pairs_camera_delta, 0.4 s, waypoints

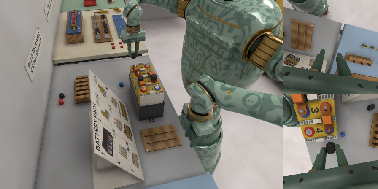R -43 -214 1031, -1 74 68, -94 22 -26, 26. L 163 147 664, -1 74 68, 24 66 -71, 32. Base. Camera 772, 1 -74 -68

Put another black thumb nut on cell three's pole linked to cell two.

R: position x=+20 y=+20 z=-36 rotation rx=+0.6 ry=-36.5 rz=-33.6 grip=-25 | L: position x=-1 y=+0 z=+0 rotation rx=-0.3 ry=-0.2 rz=-0.2 | base forward=+0 left=+0 turn_left=+0.0
